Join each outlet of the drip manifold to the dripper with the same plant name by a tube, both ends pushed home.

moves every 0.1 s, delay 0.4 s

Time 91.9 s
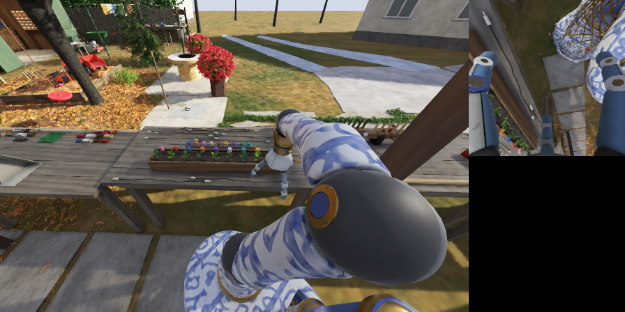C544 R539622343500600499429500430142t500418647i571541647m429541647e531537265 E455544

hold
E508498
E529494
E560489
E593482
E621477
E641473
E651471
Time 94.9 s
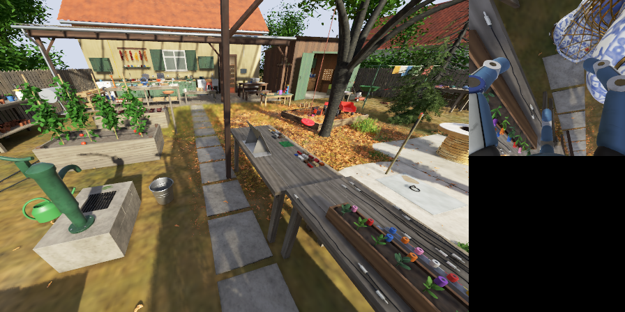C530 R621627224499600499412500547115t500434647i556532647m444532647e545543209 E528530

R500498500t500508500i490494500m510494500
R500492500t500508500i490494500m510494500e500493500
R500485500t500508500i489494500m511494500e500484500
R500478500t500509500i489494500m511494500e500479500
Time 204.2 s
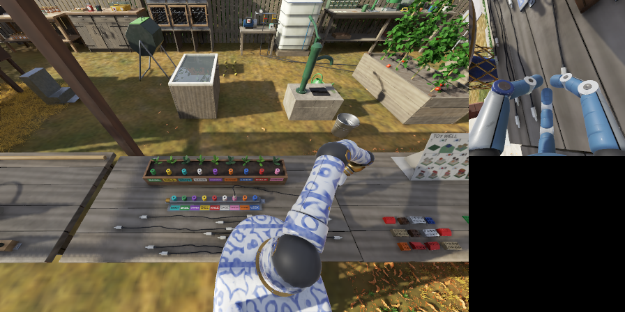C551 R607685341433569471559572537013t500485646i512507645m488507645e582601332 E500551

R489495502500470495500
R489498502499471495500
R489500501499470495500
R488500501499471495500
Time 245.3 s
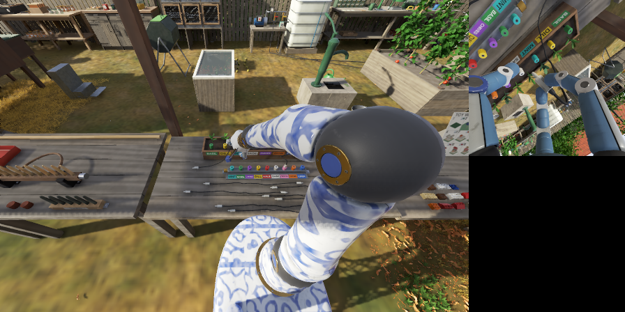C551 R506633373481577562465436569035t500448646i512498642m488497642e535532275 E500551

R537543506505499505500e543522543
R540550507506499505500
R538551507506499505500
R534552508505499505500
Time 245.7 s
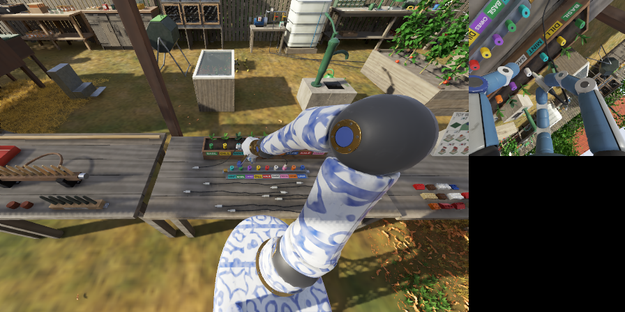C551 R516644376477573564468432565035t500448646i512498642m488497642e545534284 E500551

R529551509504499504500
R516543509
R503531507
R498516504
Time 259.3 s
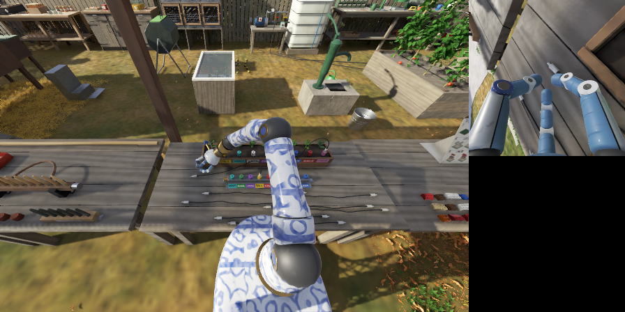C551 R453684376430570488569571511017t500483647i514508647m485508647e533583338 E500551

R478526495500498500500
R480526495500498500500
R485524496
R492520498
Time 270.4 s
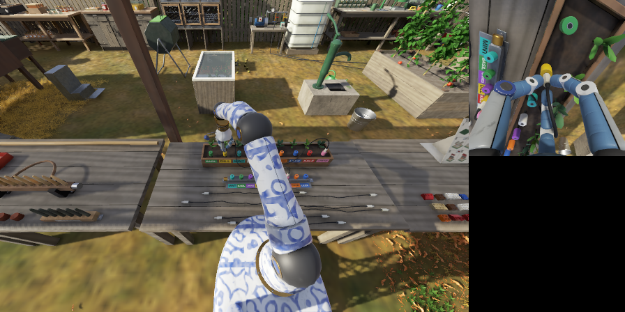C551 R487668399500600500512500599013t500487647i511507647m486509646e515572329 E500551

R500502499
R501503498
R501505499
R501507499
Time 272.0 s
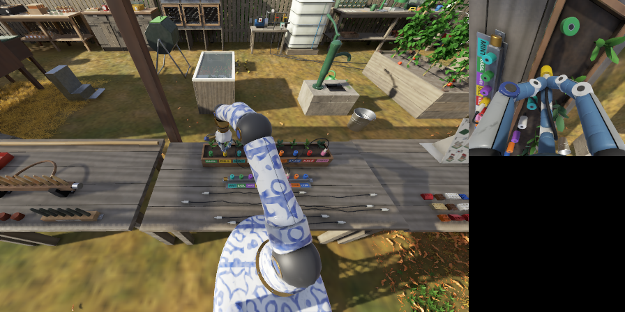C551 R487670399500600501512499599003t500492645i507503646m489506646e514573330 E500551

R501500499t500492501i507505501m497502501
R501492499t500491501i507505501
R501482500t500495500i506505501m496501501
R500472500499500500500t500499500i502502500m498501500
R502467499498499499500
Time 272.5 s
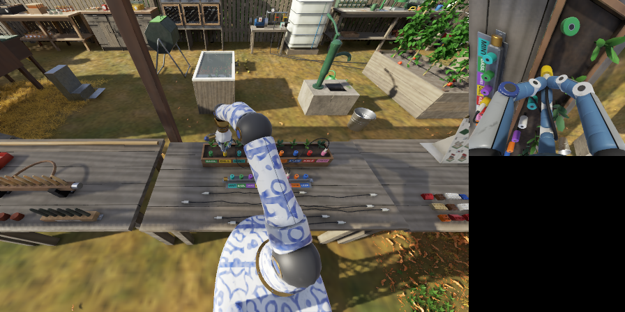C551 R487669398500600501512499599005t500491645i508504646m489507646e515572329 E500551

R516471491494492497500i499499500m501500500
R532476484489484494500m501500500
R541484479486479492500
R543490477485477492500
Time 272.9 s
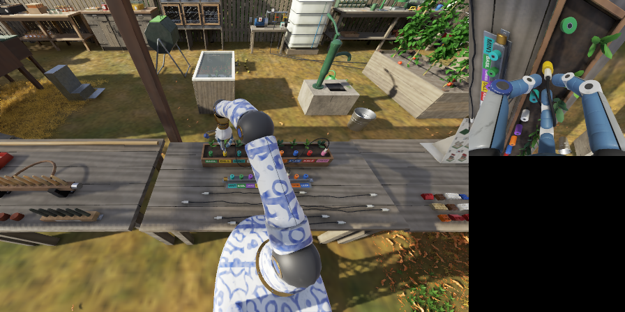C551 R487664398500600500512500599018t500483646i515509646m486508647e515569328 E500551

R544494475484477493500
R545495475484477493500
R546497475484477493500
R547499474485476493500
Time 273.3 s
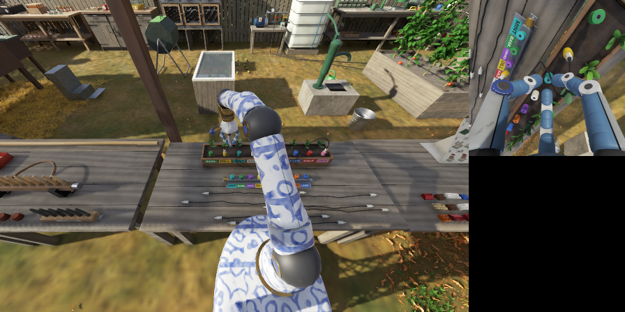C551 R499652392508599488492513599017t500484646i514508646m486508646e519566326 E500551

R548501473486475493500
R548501473487475494500
R549501473489475494500
R549502472490474494500
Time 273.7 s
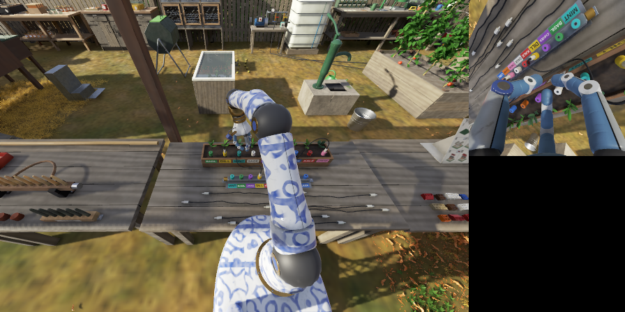C551 R518649381524593472463536586017t500484646i514508646m486508646e525563325 E500551

R548507472491474494500
R547515472493475494500
R544526474495477494500
R540535476497479495500
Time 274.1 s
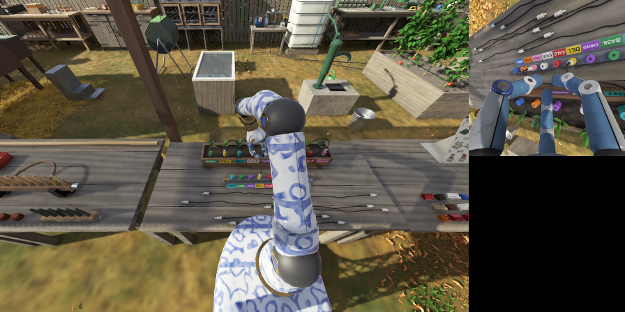C551 R540649369543585468439553559017t500484646i514508646m486508646e529556320 E500551

R538539477498480495500
R538541477498481495500
R536542479498482495500
R532543483499485496500
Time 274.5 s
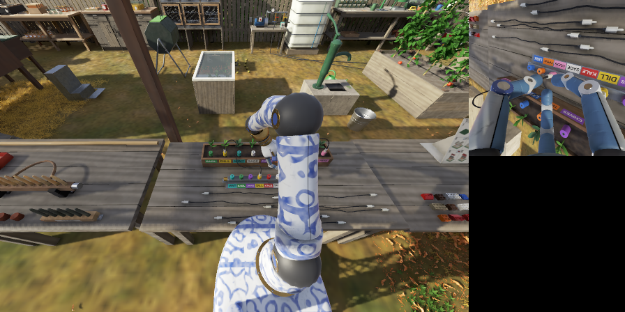C551 R560655358560577479428563529017t500484646i514508646m486508646e533550314 E500551

R522538489499491498500e497524523
R512529495e500521519
R505516498e500512511
R501505499e500504504
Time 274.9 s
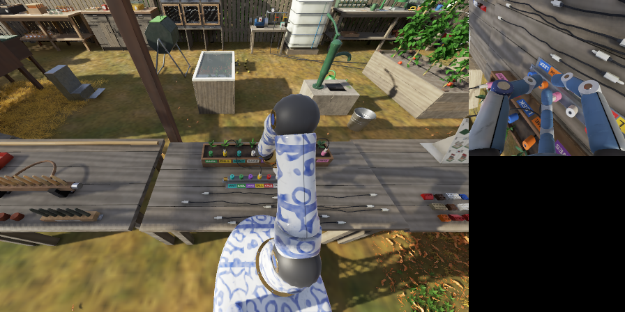C551 R577672350569572494428569507017t500484646i514508646m486508646e532553318 E500551

hold
hold
R507507500
R514515501
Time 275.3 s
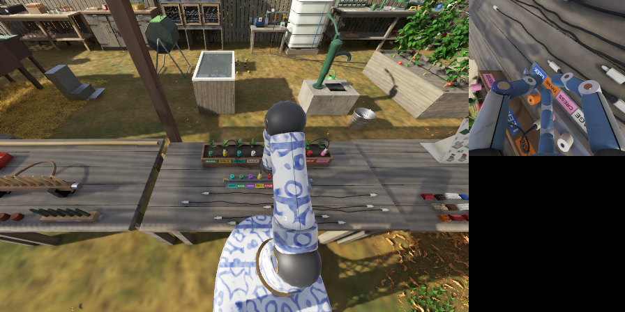C551 R583684347571571499429571500017t500484646i514508646m486508646e532562326 E500551

R521522501500499500500
R524525501
R521525501
R516524501
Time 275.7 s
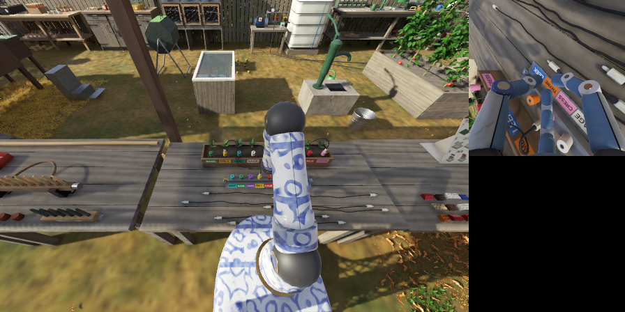C551 R585686347570571499429570501017t500484646i514508646m486508646e532563327 E500551

R509520500
R504515500
R501510500
R500507500
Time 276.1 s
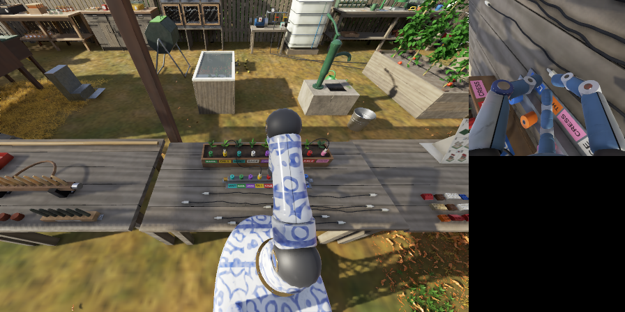C551 R594696347570571499429570500017t500484646i514508646m486508646e535573334 E500551

hold
Ri500503501m498506502
R502504500i500505501
Rm497508503
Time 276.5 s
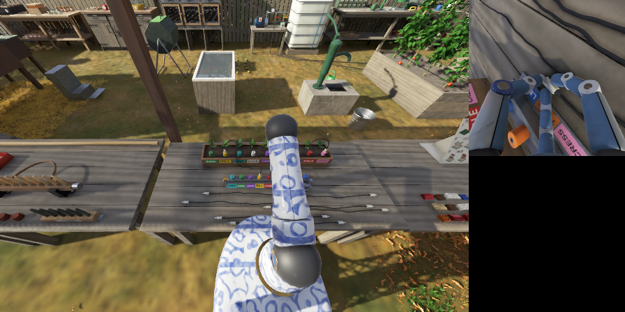C551 R596703348570571500429570500015t500484646i514507646m487505645e536579337 E500551

Rt500488500i489497498m512498496
Rt500471501i480492488m521493485
Rt500470501m521493486
Rt500475500i482495489m518497488
R501501500500500499500i483499491m517501491
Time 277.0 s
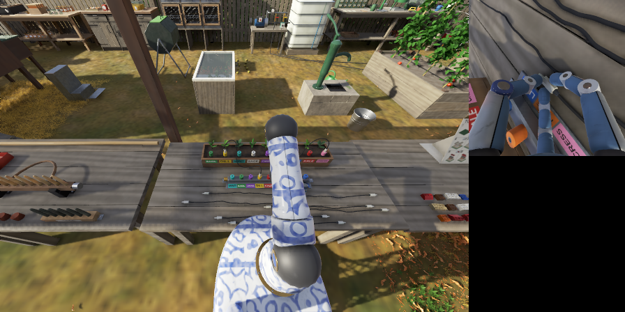C551 R596703348570571500429570500014t500484646i515505646m487503645e536579337 E500551

Rm517503492
hold
Ri482498491
hold
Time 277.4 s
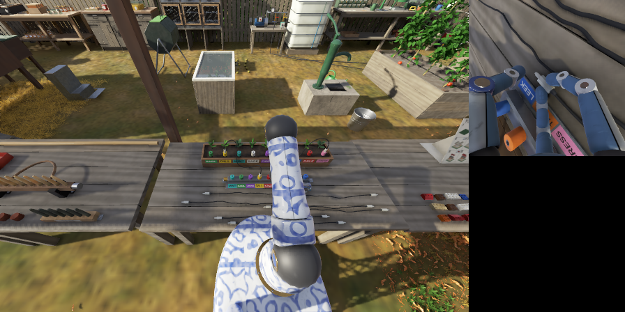C551 R596704348570571500429570500031t500454647i512500644m489496641e536580337 E500551

hold
Ri479495486m521497485
Ri478495485
hold
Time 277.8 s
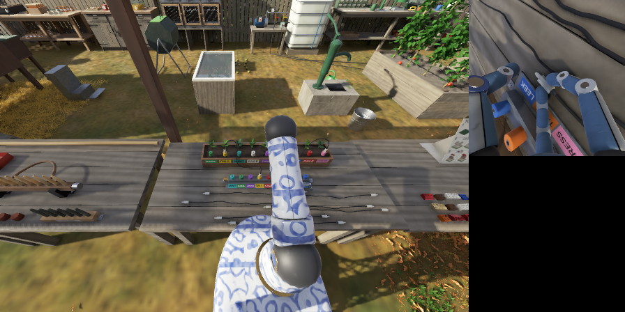C551 R596704348571571500429571500035t500448647i513500644m490497642e536580338 E500551

Ri479496487m521500486
hold
Ri480496488
Rm521502488
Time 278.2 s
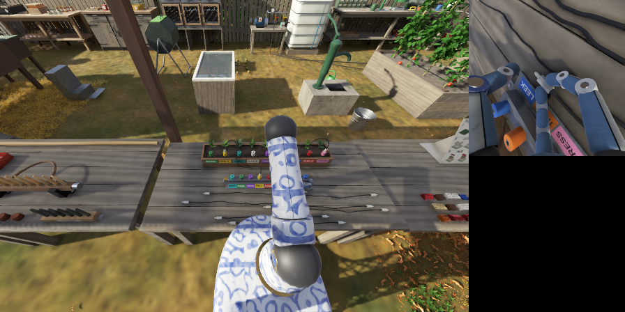C551 R596704348571571500429571500035t500448647i512499643m489495640e536580338 E500551

hold
hold
R501492498
R503485496500502501500
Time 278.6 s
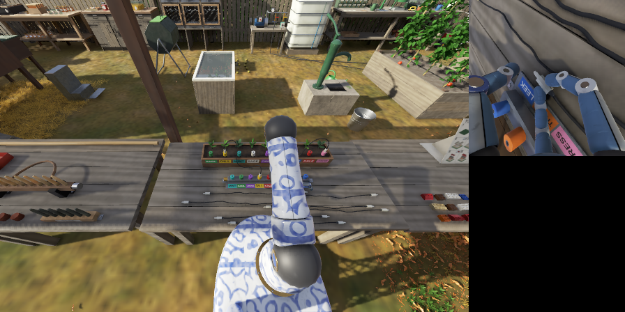C551 R596704348571571500429571500035t500448647i512499642m489494640e536581338 E500551

R509486490500508502500
R515493483501514503500
R518496479501517503500
R518498479500516503500
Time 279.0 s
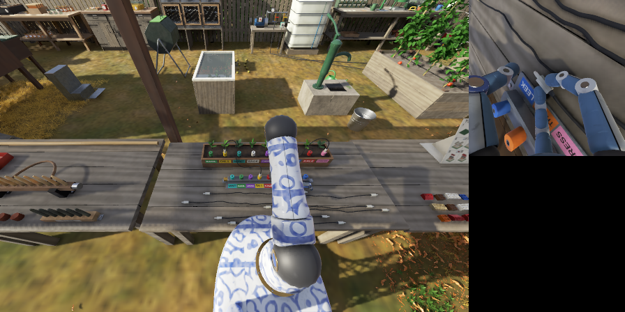C551 R596703347571571500429571500035t500448647i512499642m489494640e536579337 E500551

R515502483500513503500
R511506487500510502500
R506508493500506501500
R502507497
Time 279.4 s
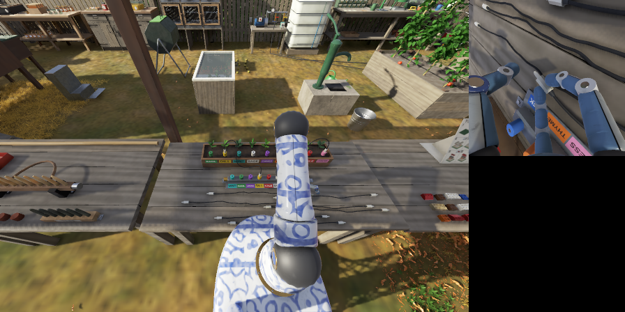C551 R602699340567573489428568513035t500448647i512499642m489494640e542574334 E500551

R500504500
hold
hold
hold
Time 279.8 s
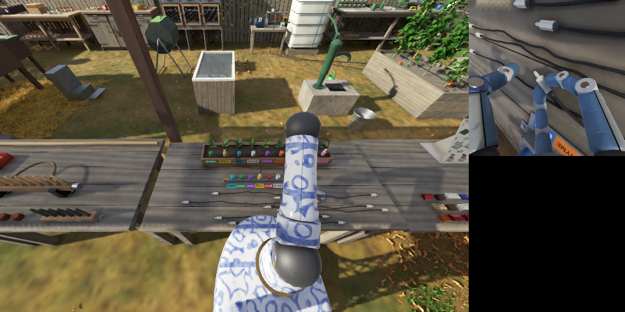C551 R606701334562575479429566524035t500448647i512499642m489494640e550575334 E500551

Rt500505500i503510504m495515507
R500500500t500511500
Rt500512499
Rt500512499
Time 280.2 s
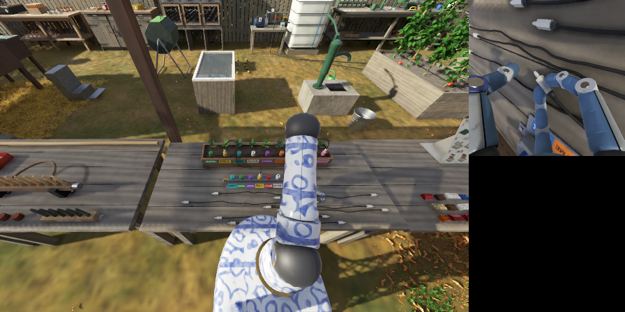C551 R606702334562575479429566525035t500448647i512499642m489494640e550576335 E500551

Rt500512500
Rt500511500
Rt500511500
Rt500512500
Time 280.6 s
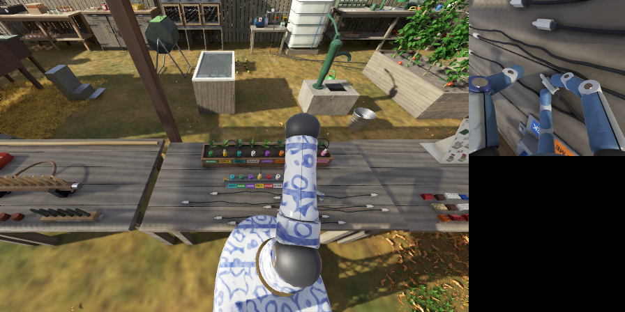C551 R606702334562575479429566525035t500457647i514508646m485507646e550576335 E500551

Rt500512500
Rt500509496i488492493m513493493
Rt500501500i501500500m500501500
Rt500503499i497498498m504498498
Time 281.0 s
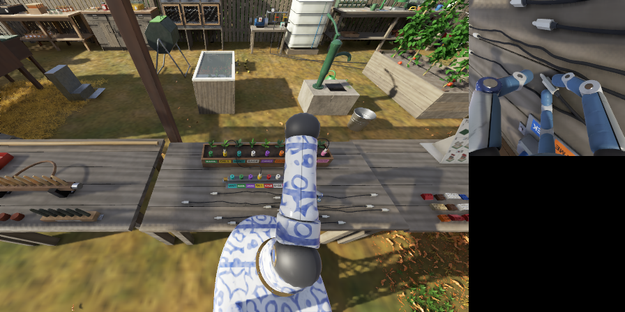C551 R606702334562575479429566525027t500470646i515509646m484509646e550576335 E500551

Rt500514495i483492490m518491490
Rt500525486i470484477m530484477
R501501500t500520488i473486480m527486479
R502502499t500488506i506508504m494508503
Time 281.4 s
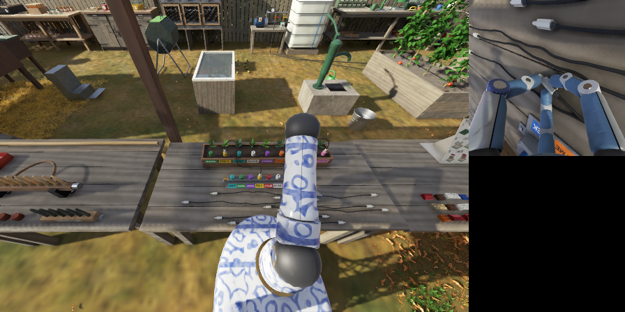C551 R606702334562575479429566525015t500482645i512506645m487506645e550576335 E500551

R502502499t500484509i507509505m493509504
R502502499t500482509i508510505m492510504
R501503500t500494502i506510503m494509503
Rt500501499i504508502
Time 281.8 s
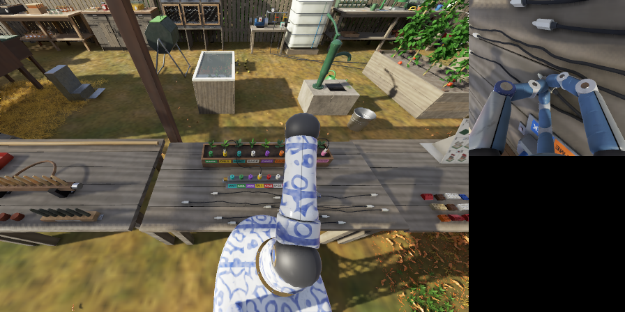C551 R606703335562575479429566525003t500494639i511501643m489502644e550577335 E500551

Rt500504499m495507503
Ri504508503m495508504
Ri504509503
Rt500475500i480491490m519490490
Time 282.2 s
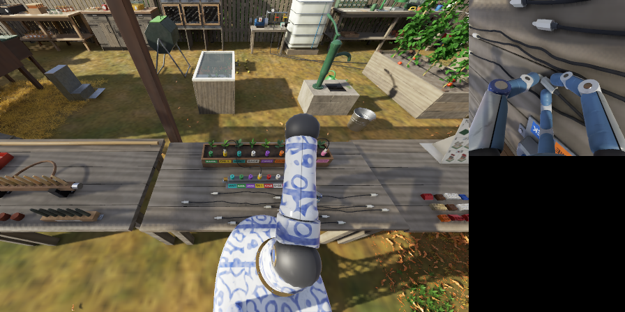C551 R607703334562575479429566525020t500479648i515506646m486507645e550577335 E500551

Rt500471500i479490488m520489488
Rt500470499i481491489m518490489
Ri483497491m517497491
R500499499i484500492m517500492
Rt500497500
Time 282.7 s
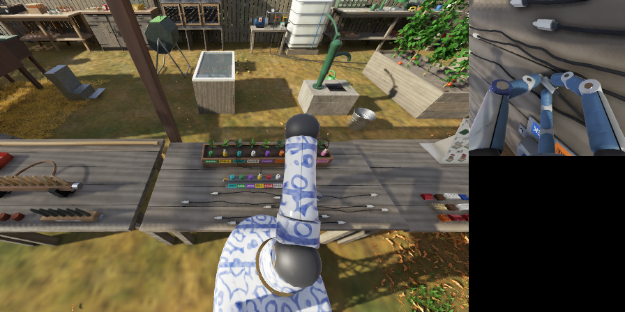C551 R607703334562575479429566525019t500478647i514506645m487507645e550577335 E500551

hold
hold
hold
hold
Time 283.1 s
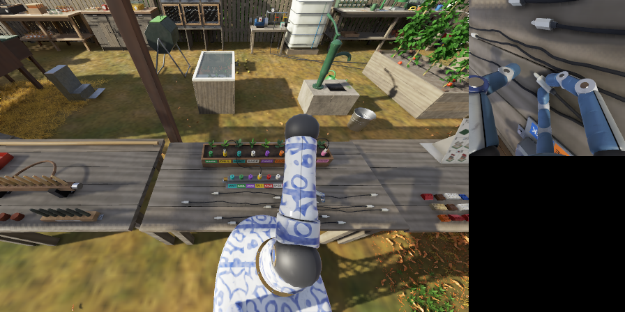C551 R607704334562575479429566525034t500449646i512500644m488501644e550578335 E500551

Ri480495486m521493485
Ri478494485m521493484
hold
Ri480498488m521497487
Rm520499488
hold
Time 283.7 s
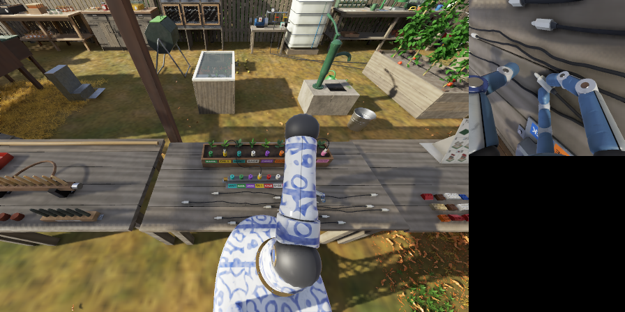C551 R607704334562575479429566525035t500448647i512500644m488501643e550578335 E500551

hold
hold
hold
R500484500
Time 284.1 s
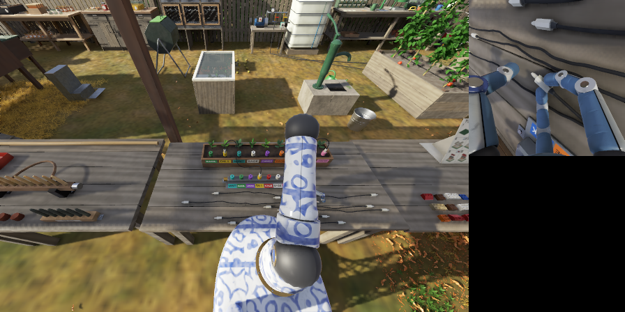C551 R607704334562575479429566525035t500448647i512497642m489497641e550578335 E500551

R499468501501500501500
R493455508506503506500
R486449517511507511500
R481448523516509515500
R478451526519510518500
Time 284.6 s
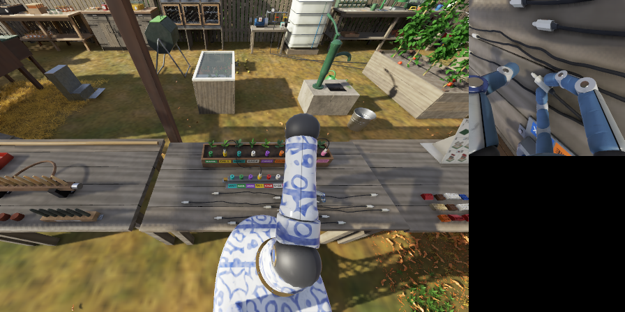C551 R607701334562575479429566525035t500448647i512497642m489497641e550575334 E500551

R476453529521510520500
R475456530521510521500
R474469530520509521500
R473482532520509521500
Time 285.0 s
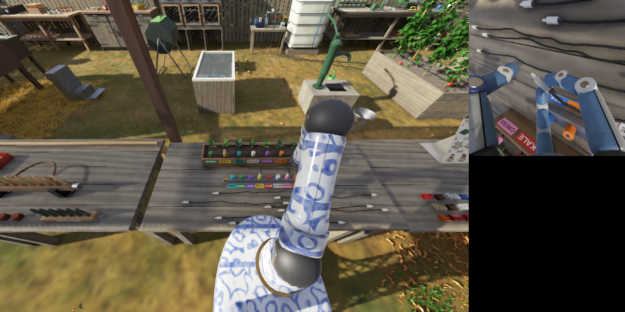C551 R601681341549586487423550540035t500448647i512497642m489497641e555554317 E500551

R473493534520509521500
R473498534520509522500
R472501533519509522500
R472501533518509522500
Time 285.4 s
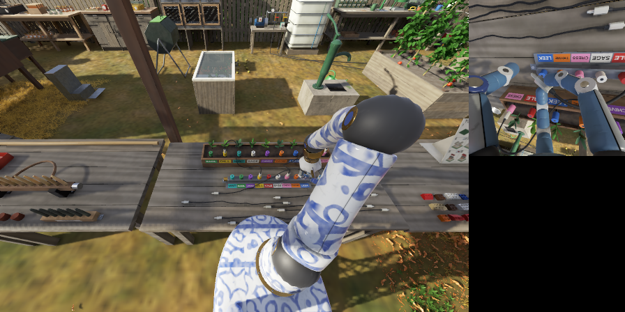C551 R591665352526596506421517559035t500448647i512497642m489497641e560542297 E500551

R471499534518508522500
R471497535518508522500
R470494536518509521500
R469492537517509521500
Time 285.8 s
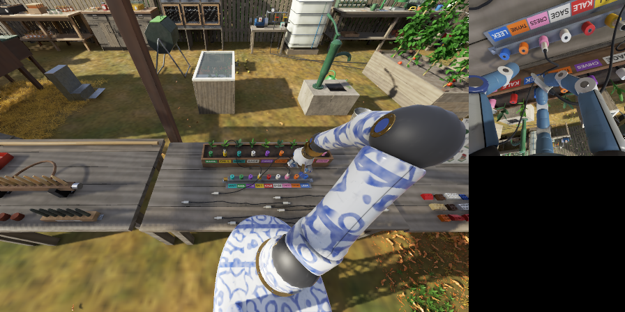C551 R577662368496594535433472569035t500448647i512497642m489497641e571543292 E500551

R469499536516509520500
R473509534514508518500
R481518525509505511500
R490523514
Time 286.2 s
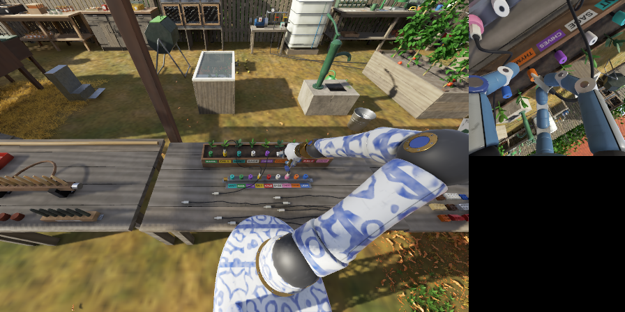C551 R563661384476578558455438564035t500448647i512497642m489498641e590555291 E500551

R496516505
hold
hold
R500500500
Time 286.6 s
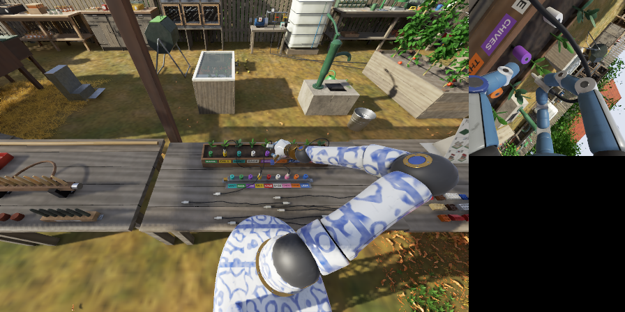C551 R553662397467560573477420556035t500448647i512497642m489498641e604575296 E500551

hold
hold
hold
hold
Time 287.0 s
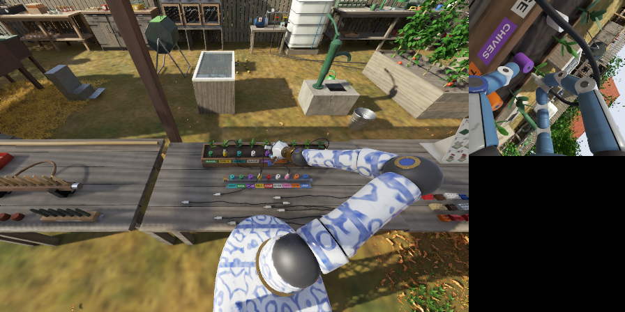C551 R551667399467558574479419554035t500447647i512497642m489498641e606580298 E500551

hold
hold
hold
hold
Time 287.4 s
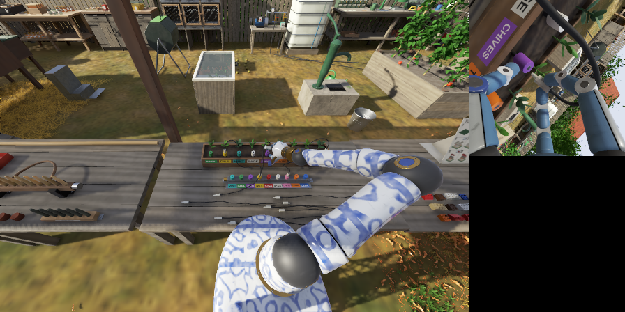C551 R551667399467558574479419554035t500447647i512497642m489498641e606580298 E500551

hold
hold
hold
hold
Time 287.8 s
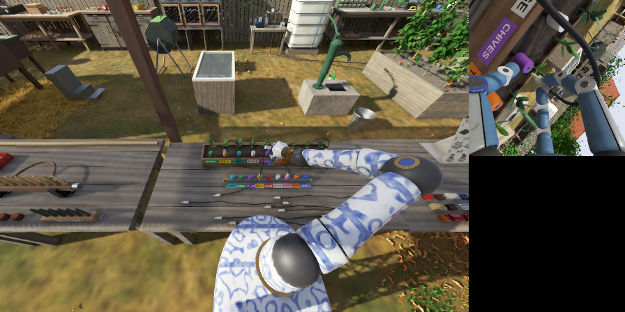C551 R551667399467558574479419554035t500447647i512497642m489498641e606580298 E500551

hold
hold
hold
hold
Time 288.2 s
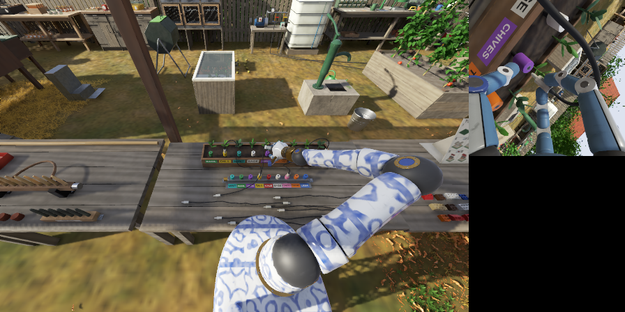C551 R551667399467558574479419554035t500447647i512497642m489498641e606580298 E500551

hold
hold
hold
R499501499
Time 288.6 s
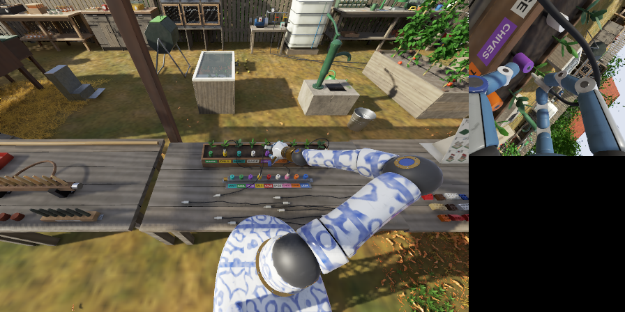C551 R551667399467558574479419554035t500447647i512497642m489498641e606580298 E500551

R499502499501500501500
R498503498
R498503498501500501500
R498503500
